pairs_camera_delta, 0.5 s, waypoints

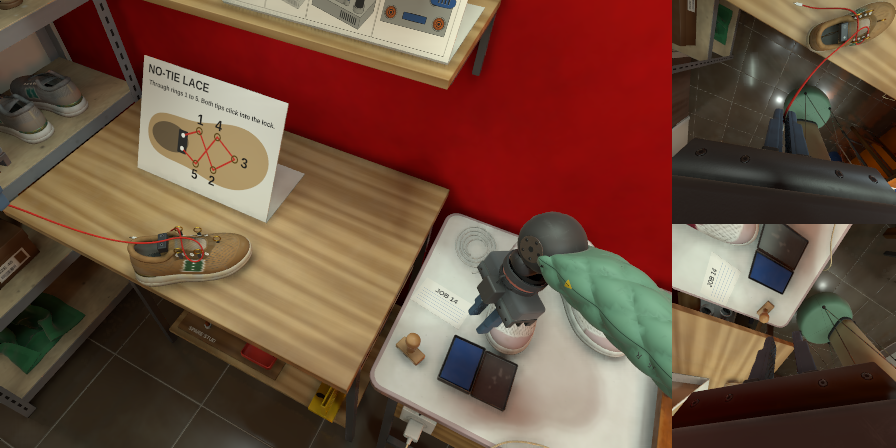R 245 160 802, -25 64 73, 21 77 -60, 24. L -539 -37 749, -1 66 75, 96 20 -17, 6. Base. Camera 928, -1 -62 -79

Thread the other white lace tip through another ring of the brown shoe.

R: position x=+1 y=+0 z=+1 rotation rx=+0.0 ry=-0.1 rz=+0.0 | L: position x=+96 y=-56 z=-48 rotation rx=+0.5 ry=-9.1 rz=-11.7 grip=+1 | base forward=+0 left=+0 turn_left=+0.0
